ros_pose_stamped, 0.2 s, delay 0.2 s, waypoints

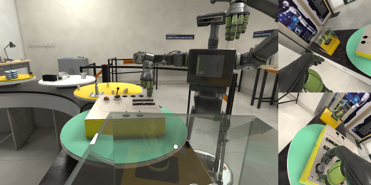R 402 -291 204, 0 0 -100, 91 41 0, 32, tips 15 24 124, 24 71 125, 6 71 125, -10 40 64, -21 39 59. L 477 95 503, 0 0 -100, -100 0 0, 96, tips 15 12 123, 21 -106 124, 4 -106 125, -13 -107 122, -28 -104 102. Base. Camera 1272 104 464, -85 -46 -27, -47 88 0
right_pose: {position: {x: 0.4023, y: -0.2911, z: 0.2041}, orientation: {x: 0.543, y: 0.840, z: -0.001, w: 0.000}}
right_gripper: {position: 0.0320}
right_thumb: {thumb_x: 0.0152, thumb_y: 0.0237, thumb_z: 0.1241}
right_index: {index_x: 0.0242, index_y: 0.0709, index_z: 0.1249}
right_middle: {middle_x: 0.0064, middle_y: 0.0705, middle_z: 0.1252}
right_ring: {ring_x: -0.0100, ring_y: 0.0400, ring_z: 0.0636}
right_little: {little_x: -0.0214, little_y: 0.0390, little_z: 0.0588}
left_pose: {position: {x: 0.4770, y: 0.0949, z: 0.5028}, orientation: {x: 0.707, y: -0.707, z: -0.001, w: 0.000}}
left_gripper: {position: 0.0960}
left_thumb: {thumb_x: 0.0151, thumb_y: 0.0120, thumb_z: 0.1231}
left_index: {index_x: 0.0211, index_y: -0.1056, index_z: 0.1242}
left_middle: {middle_x: 0.0040, middle_y: -0.1062, middle_z: 0.1253}
left_ring: {ring_x: -0.0125, ring_y: -0.1069, ring_z: 0.1215}
left_little: {little_x: -0.0281, little_y: -0.1044, little_z: 0.1022}
base: {forward: 0.0000, left: 0.0000, turn_left: 0.000}

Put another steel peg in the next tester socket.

right_pose: {position: {x: 0.3872, y: -0.3531, z: 0.2204}, orientation: {x: 0.512, y: 0.859, z: -0.001, w: -0.001}}
right_gripper: {position: 0.0321}
right_thumb: {thumb_x: 0.0154, thumb_y: 0.0238, thumb_z: 0.1241}
right_index: {index_x: 0.0242, index_y: 0.0710, index_z: 0.1248}
right_middle: {middle_x: 0.0064, middle_y: 0.0709, middle_z: 0.1252}
right_ring: {ring_x: -0.0100, ring_y: 0.0400, ring_z: 0.0662}
right_little: {little_x: -0.0210, little_y: 0.0391, little_z: 0.0585}
left_pose: {position: {x: 0.4771, y: 0.0952, z: 0.5028}, orientation: {x: 0.707, y: -0.707, z: -0.001, w: 0.000}}
base: {forward: 0.0007, left: 0.0004, turn_left: -0.001}
